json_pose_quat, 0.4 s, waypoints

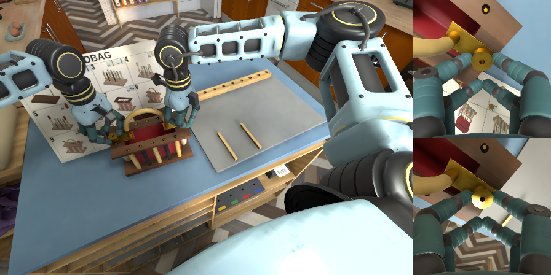R 463 -165 146, 0 0 -100, 42 -91 0, 20, tips 19 -18 130, 19 19 131, -19 6 127, -19 -7 127. L 529 39 147, 0 0 -100, -44 90 0, 21, tips 19 18 131, 19 -19 131, -19 -6 127, -19 7 127. Base. Head -31 54. Camera 118 -38 559, 51 -30 -81, -51 -86 0
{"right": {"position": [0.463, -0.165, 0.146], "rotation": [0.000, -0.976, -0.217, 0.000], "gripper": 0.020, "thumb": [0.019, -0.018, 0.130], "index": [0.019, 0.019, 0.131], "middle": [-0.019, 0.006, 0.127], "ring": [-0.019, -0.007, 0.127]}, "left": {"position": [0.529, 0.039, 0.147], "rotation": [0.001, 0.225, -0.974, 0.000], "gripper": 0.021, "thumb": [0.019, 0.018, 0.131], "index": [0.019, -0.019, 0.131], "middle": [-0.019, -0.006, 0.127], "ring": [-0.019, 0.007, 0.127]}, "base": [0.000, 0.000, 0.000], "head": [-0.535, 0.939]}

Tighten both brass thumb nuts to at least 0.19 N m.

{"right": {"position": [0.467, -0.171, 0.147], "rotation": [0.001, -0.917, -0.400, -0.002], "gripper": 0.029, "thumb": [0.019, -0.023, 0.130], "index": [0.019, 0.023, 0.131], "middle": [-0.019, 0.014, 0.128], "ring": [-0.019, -0.015, 0.128]}, "left": {"position": [0.517, 0.048, 0.147], "rotation": [0.001, 0.602, -0.799, -0.001], "gripper": 0.033, "thumb": [0.019, 0.024, 0.131], "index": [0.019, -0.025, 0.131], "middle": [-0.019, -0.020, 0.130], "ring": [-0.019, 0.020, 0.130]}}
